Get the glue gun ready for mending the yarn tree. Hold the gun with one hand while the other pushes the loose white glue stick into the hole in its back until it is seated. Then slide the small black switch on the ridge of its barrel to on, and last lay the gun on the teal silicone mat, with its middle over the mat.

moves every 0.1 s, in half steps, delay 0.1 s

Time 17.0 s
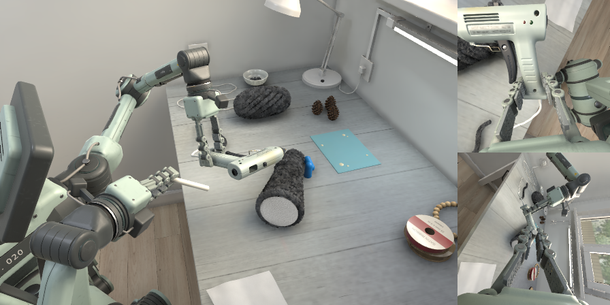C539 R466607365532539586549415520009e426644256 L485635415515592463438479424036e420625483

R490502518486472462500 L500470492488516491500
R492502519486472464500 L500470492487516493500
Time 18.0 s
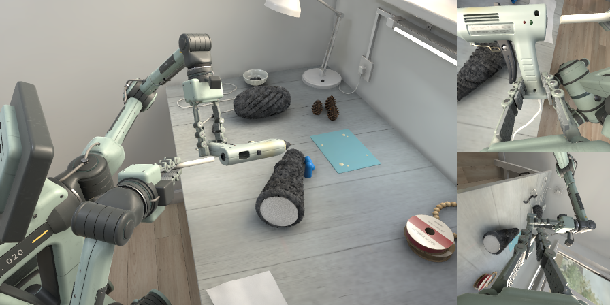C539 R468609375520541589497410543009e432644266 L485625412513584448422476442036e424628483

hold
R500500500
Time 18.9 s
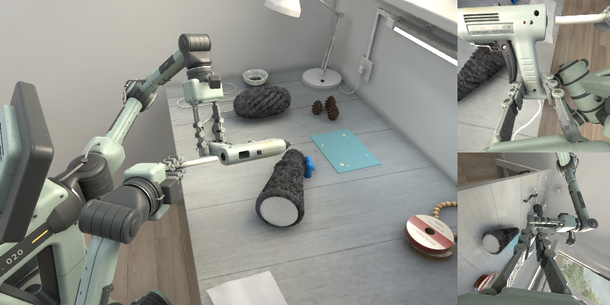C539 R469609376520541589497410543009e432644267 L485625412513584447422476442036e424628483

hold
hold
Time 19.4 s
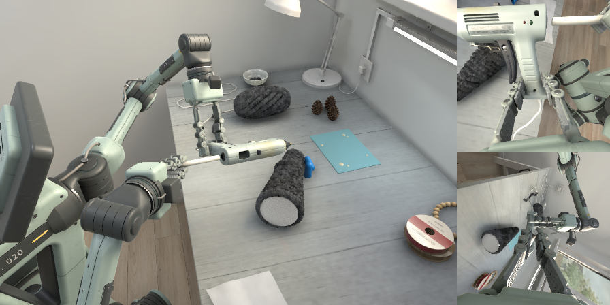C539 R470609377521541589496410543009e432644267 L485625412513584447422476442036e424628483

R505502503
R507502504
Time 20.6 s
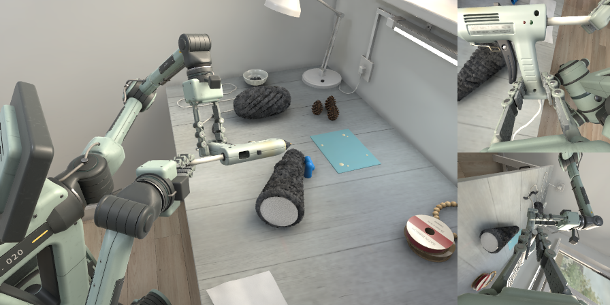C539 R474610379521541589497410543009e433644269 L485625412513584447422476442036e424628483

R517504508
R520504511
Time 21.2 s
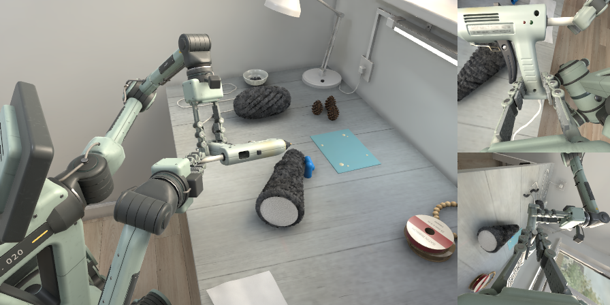C539 R480611382521541589497410542009e435644273 L485625412513584447422476442036e424628483

R517504506 L495498497499508496500
R517504508 L495498497
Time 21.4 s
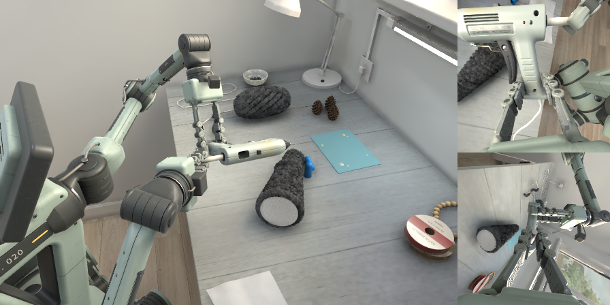C539 R481612382521541589497410543009e435644274 L484625412513584447422476443036e424629483

R519504508
R519504508 L493496496499510496500
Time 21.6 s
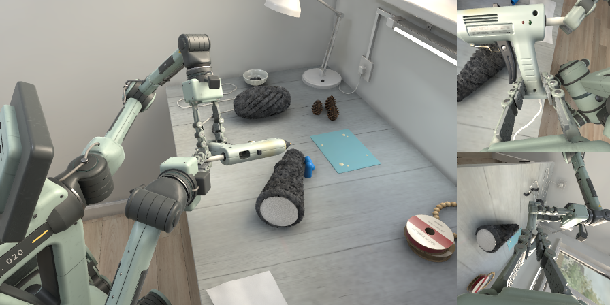C539 R482612383520541589497410543009e436643275 L485625412514584447422476442036e423629483

R521504509
R521504509
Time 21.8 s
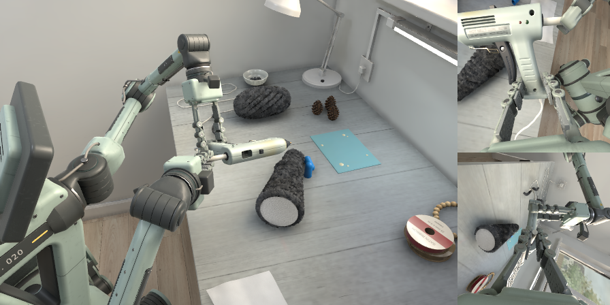C539 R484612384520541589497410542009e436643276 L485625412514584447422477442037e423629483

R515506507 L492496492498510498500
hold
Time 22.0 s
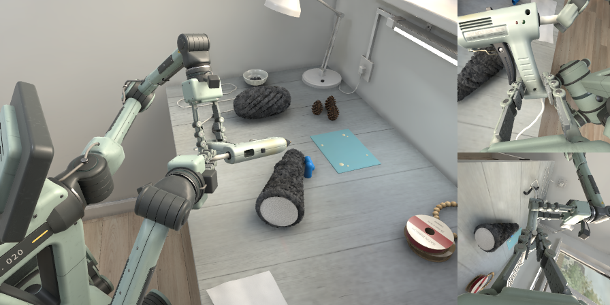C539 R485612384520541589497410542009e436643277 L485625412514584447422477442038e423629483

L495496493498508498500
R505504505 L497498493498506500500
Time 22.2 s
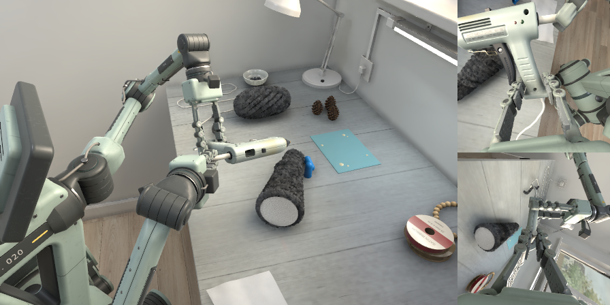C539 R486612384520541589497409542009e436643277 L485625412514584448422477441038e423628483

R503504505 L499498494498504500500
hold
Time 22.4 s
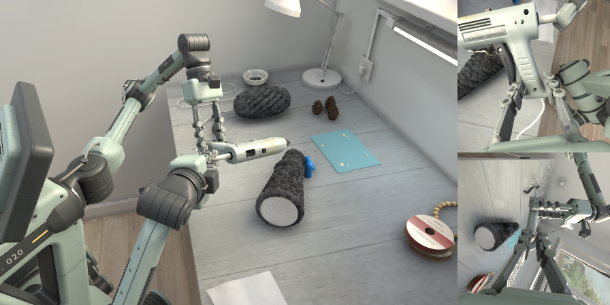C539 R486612384520541589497410542009e436643277 L485625412514584448423476441038e423628483

R499502506
hold
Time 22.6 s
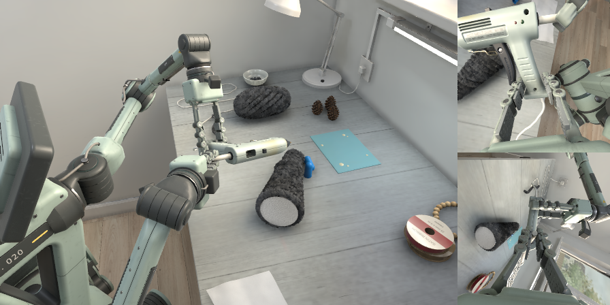C539 R486612384521541589497410543009e436643277 L485625412514584448423476441038e423628483

hold
hold
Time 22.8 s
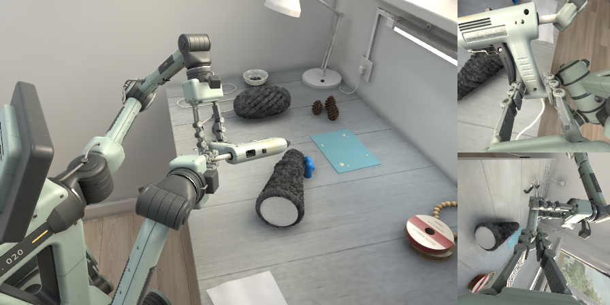C539 R486612384521541589497410543009e436643276 L485625412514584448423476441038e423628483

L498498498
L500498500499506496500
L502500502499510494500
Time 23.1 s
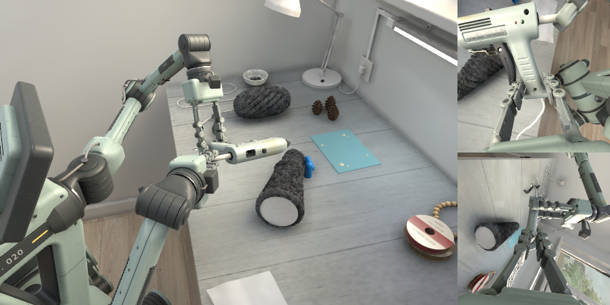C539 R486612384521541589497410543009e436643277 L485625413514584447422476442038e423628483

L503500503499512494500
R502502502 L502500500499512494500
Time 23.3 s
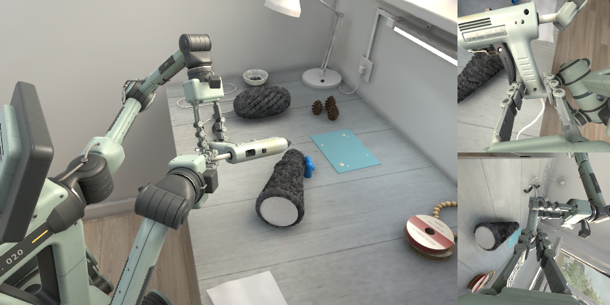C539 R486612384522541589497410543009e436643277 L485625413514584447421477443038e423629483

R503502503 L500500500499510494500
R503502503 L497498497499510494500
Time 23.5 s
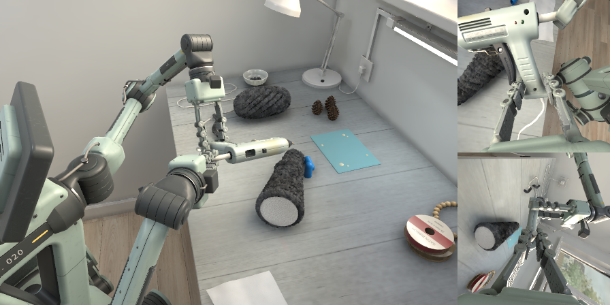C539 R486612384521541589497410543009e436643277 L486626414514584447419478445038e424629483

R505502503 L493498496499512494500
R507504504 L491496494
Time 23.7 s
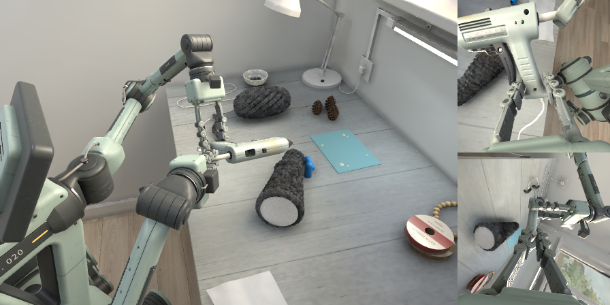C539 R486612384521541589496410542009e436643277 L486626414514584447419479446038e423629483

R509504504 L491496494499514496500
R509504504 L492496492
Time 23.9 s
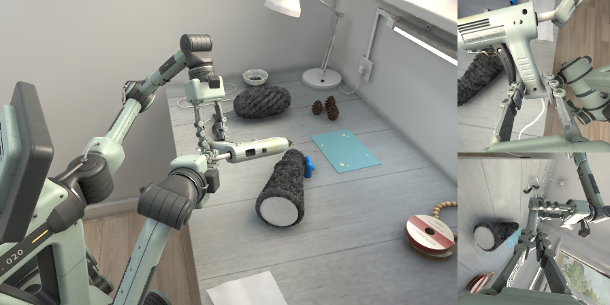C539 R486612384521541589496410542009e436643277 L486626414514584447418479446039e423629483

L492498492499514494500
R507502506
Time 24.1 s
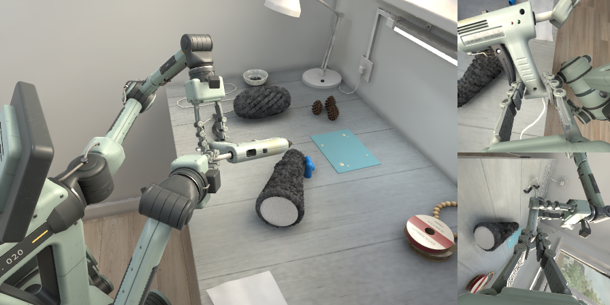C539 R486612384521541589496410542009e437643277 L486626414513584447418479447040e424629483

hold
hold
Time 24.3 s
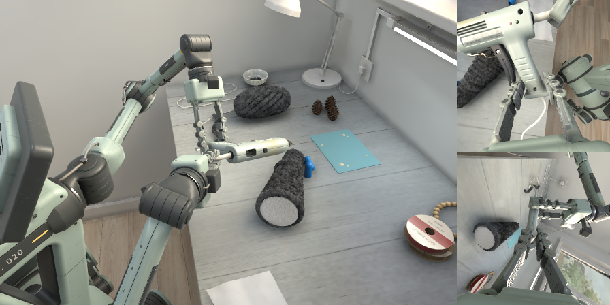C539 R487612385521541589497410543009e437643277 L485626413514583447417480447040e423629483

R503502503
hold
R503502503500500500500
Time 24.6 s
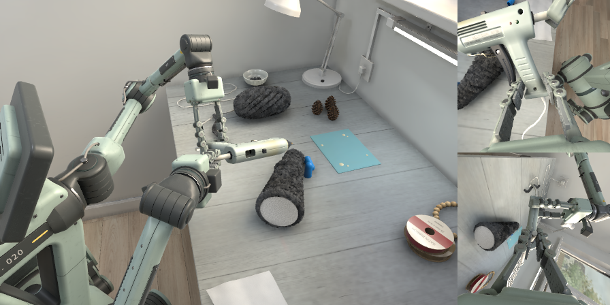C539 R487613385521541589497410543009e437642277 L485626413513583446416480449040e423630483

hold
hold
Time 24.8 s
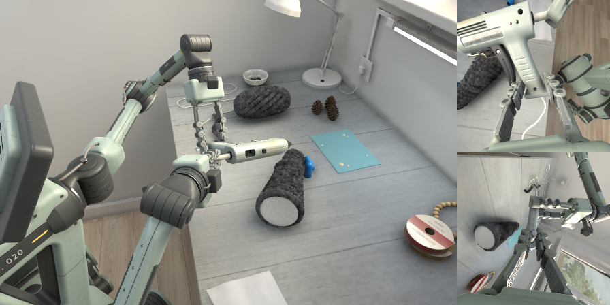C539 R487613385521541589497410543009e437642277 L485626413513583447416480449040e423630483

L497498497499510496500
R503502503 L497498497500512492500
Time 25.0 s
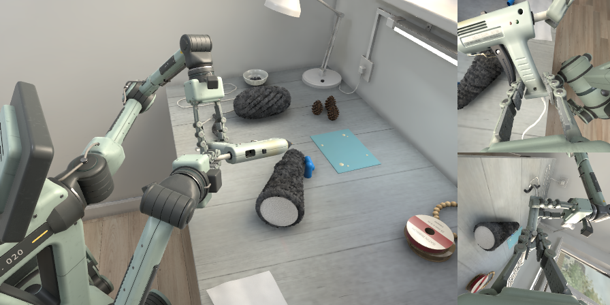C539 R487613385521541589497410543009e437642277 L485626413513583447416480449040e423630483

R505502503 L497498497500512492500
R507502506 L497498497500512492500
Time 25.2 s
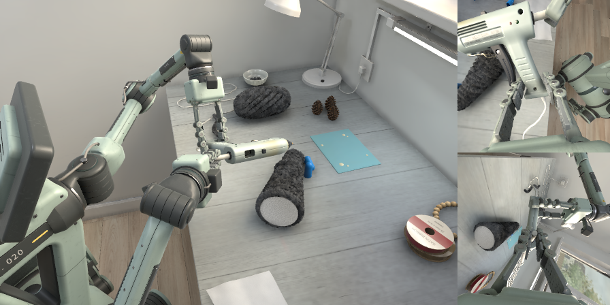C539 R487613385521541589497410543009e437642277 L485626413514583447415482450040e423630483

R509504506
R509504506
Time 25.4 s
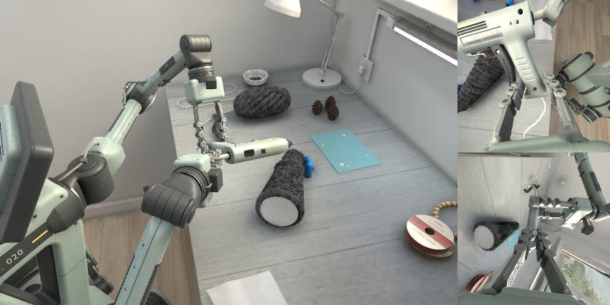C539 R488613385521541589497410543009e437642278 L486626414514583447414483451040e423630483

R509504504
R509504504
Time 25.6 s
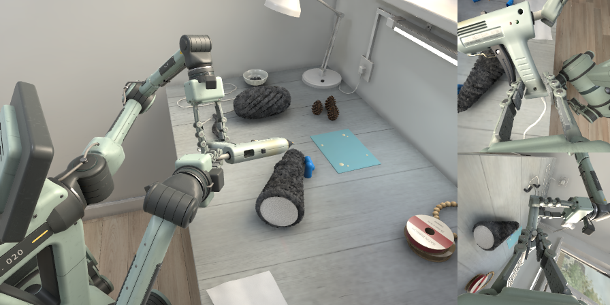C539 R488613385521541589497410543009e437642278 L486626414514583447414483451040e423630483

R511504505 L495496495499510496500
hold
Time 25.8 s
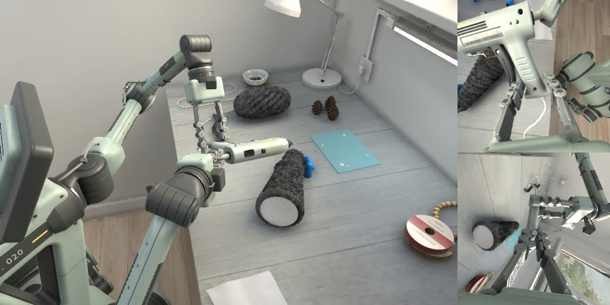C539 R489613386521541589497410543009e437642279 L486626414514583447414483451040e423630483

R509502504
hold
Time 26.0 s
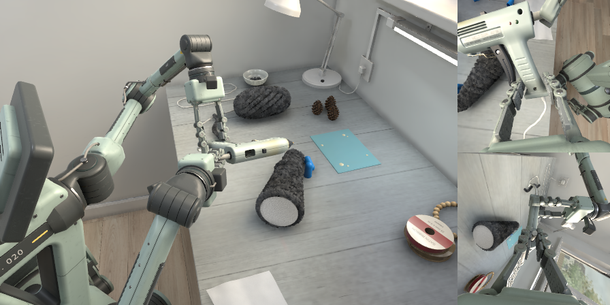C539 R489613386520541589497410543009e437642279 L486626414514583447415483451040e423630483

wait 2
L495498495499508496500
R504502501 L497498497498504498500
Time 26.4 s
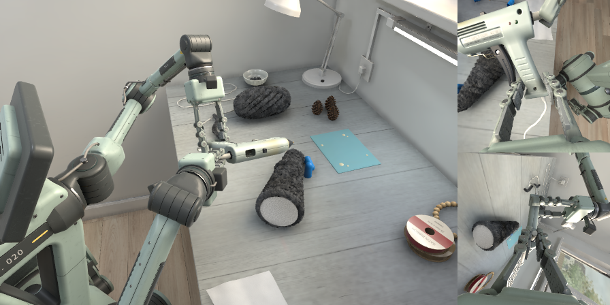C539 R489613386520541589497410543009e437642279 L486626414515583447415483451040e423630483

R500502500 L498498500500500500500
L500498502500498500500
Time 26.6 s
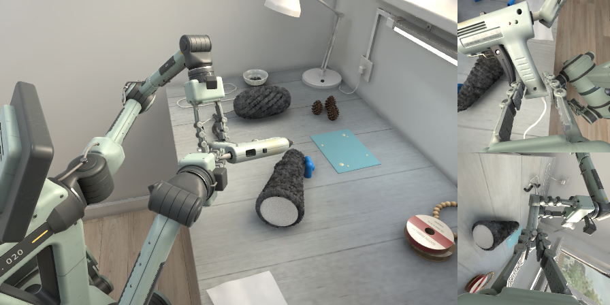C539 R489613386520541589497410543009e437642279 L486626414515583447415483450040e423630483

L500498500500498500500
hold
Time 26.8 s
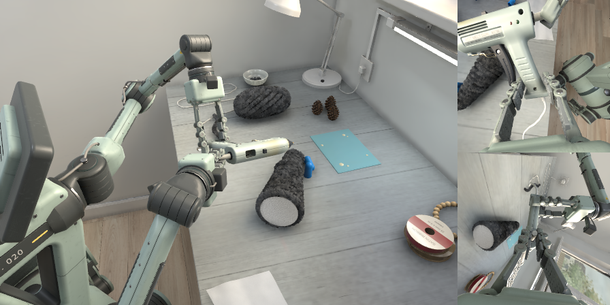C539 R489613386521541589497410543009e437642279 L486626414515583447416482449040e423630483

hold
hold
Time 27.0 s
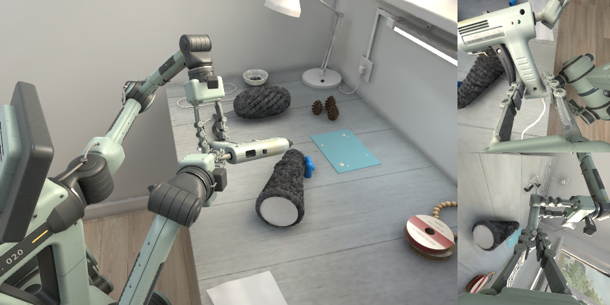C539 R489613386521541589497410543009e437642279 L486626414515583447417482448040e423629483

R500498500500500500517
hold
hold
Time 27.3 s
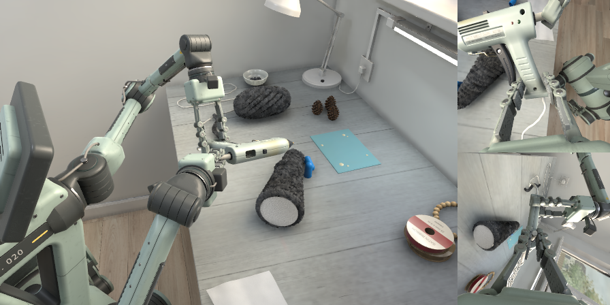C539 R489613386521542589497410543009e437642279 L486626414515583447416482448040e423629483

R500500500500500498500
hold
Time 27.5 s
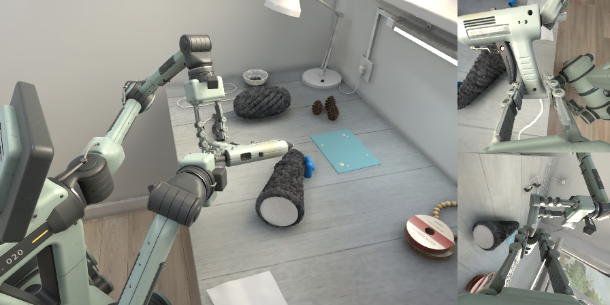C539 R489613386521541589497410543025e437642279 L486626414515584447416482448037e423629483

hold
R504496493
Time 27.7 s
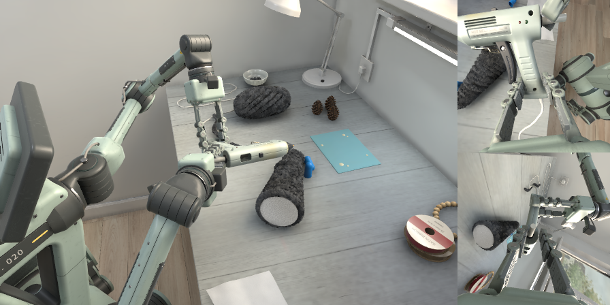C539 R489613386521541589496410543026e437642279 L486626414515584447416482448037e423629483

R513490480500504498500
R519486471
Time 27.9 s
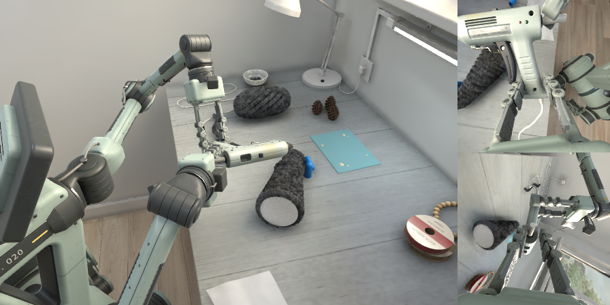C539 R490612385521541589496410543026e437642279 L486626414515584447417482448037e423629483

R522484468499504496500
R518488473499504496500 L498498502
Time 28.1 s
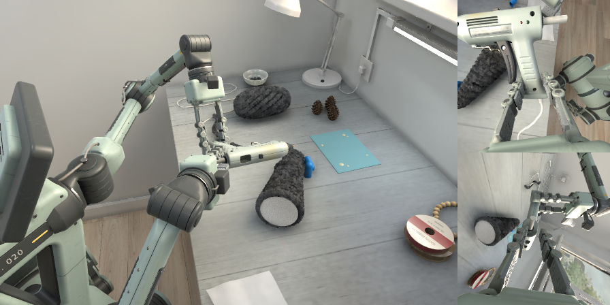C539 R492611382523541588496410543026e437641278 L486626414515584447417482448036e423629483

hold
R500498498
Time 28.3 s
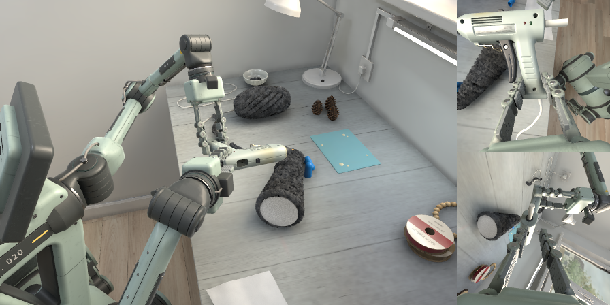C539 R493610379524541588496410543026e436640276 L486626414515584447416482449036e423629483

hold
hold
R501500496500506500474
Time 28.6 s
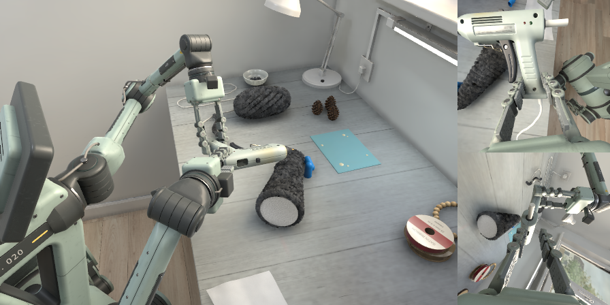C539 R493610379525541588496410543026e436640276 L486626414515584447416482449036e423629483

R502502490502514498500e495508487
R505504485502522498500e491510477 Le506506499
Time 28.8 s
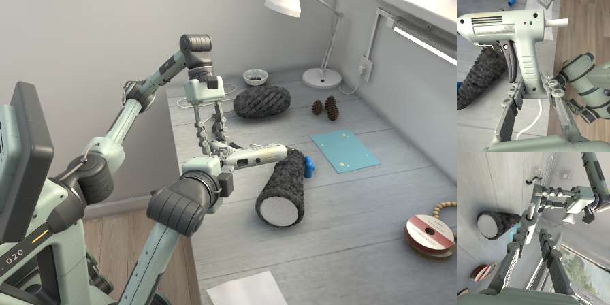C539 R494610379526541587496410543026e436640276 L486626414515584447416482449036e423629483

R511506486502530498500e489504475
R520512494501536496500
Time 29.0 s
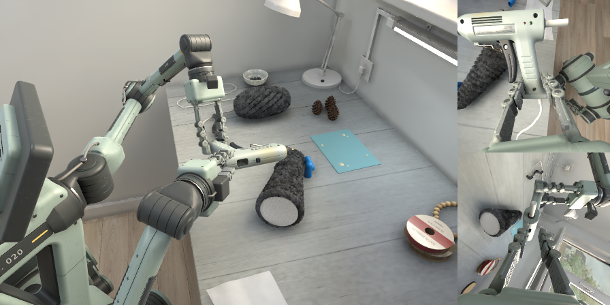C539 R494610377534540585499409542019e435641273 L486626414515584447416482449036e424630483

R528514504501536496500
R536518514503532497500
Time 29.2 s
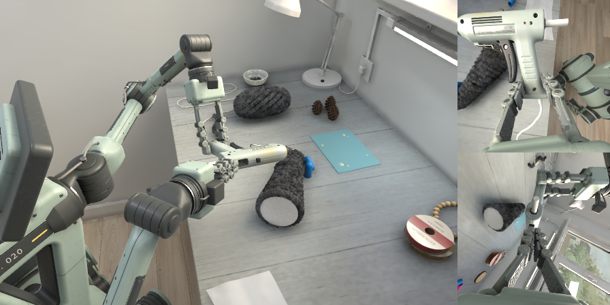C539 R496611376546539580504409542000e434641271 L486626414515584447416482449036e424630483

R537520525503526497500
R533516528500518498500
